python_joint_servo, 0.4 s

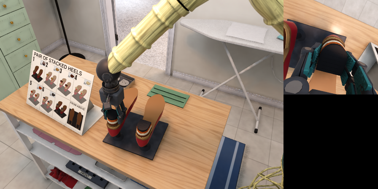R joints 132 -5 8 88 -4 -44 114, 831 -97 1023, 0 0 -100, 98 -20 0, 53. Torso joints 709. Base. Camera 582 482 1693, 16 -73 -67, -98 -21 -1
arm.servo_j([2.300, -0.088, 0.145, 1.536, -0.072, -0.763, 1.982])
arm.gripper.move(0.053)
torso.move(0.709)
base.move(0.000, 0.000, 0.000)

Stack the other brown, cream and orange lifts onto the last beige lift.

arm.servo_j([2.287, -0.091, 0.143, 1.534, -0.071, -0.752, 1.981])
arm.gripper.move(0.046)
